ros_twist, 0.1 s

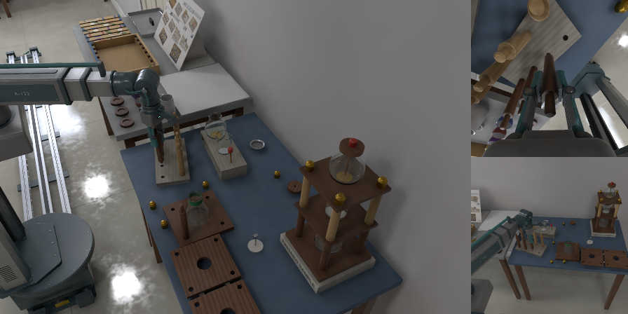R 541 -269 144, 0 0 -100, -87 -50 0, 21. Camera 297 -1339 1011, 34 66 -67, 89 -46 -1

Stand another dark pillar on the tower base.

twist: {linear: {x: -0.002, y: -0.184, z: 0.100}, angular: {x: 0.00, y: 0.00, z: 0.00}}
gripper: {position: 0.013}
